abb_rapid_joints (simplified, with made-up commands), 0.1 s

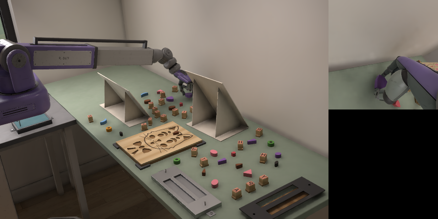R joints -13 75 295 -37 -61 76, 864 98 35, 0 0 -100, 67 -74 0, 17, tips 15 19 122, 15 69 123, 7 34 80, -8 30 73, -17 31 65. Torso joints 702. Base. Camera -75 -1682 883, 37 83 -42, 89 -44 -9
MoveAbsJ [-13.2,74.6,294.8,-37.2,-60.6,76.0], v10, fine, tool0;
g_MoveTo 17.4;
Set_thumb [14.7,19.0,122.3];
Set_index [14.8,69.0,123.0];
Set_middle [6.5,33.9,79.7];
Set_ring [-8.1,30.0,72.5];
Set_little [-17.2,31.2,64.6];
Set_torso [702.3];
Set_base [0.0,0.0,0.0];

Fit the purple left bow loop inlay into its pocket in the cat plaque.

MoveAbsJ [-11.8,76.8,256.4,-34.9,-58.0,67.5], v1500, fine, tool0;
g_MoveTo 1.2;
Set_thumb [15.2,27.1,120.3];
Set_index [15.8,62.0,121.9];
Set_middle [6.5,33.4,77.2];
Set_ring [-8.1,29.5,69.0];
Set_little [-16.2,31.2,63.1];
Set_base [0.2,-0.1,0.0];
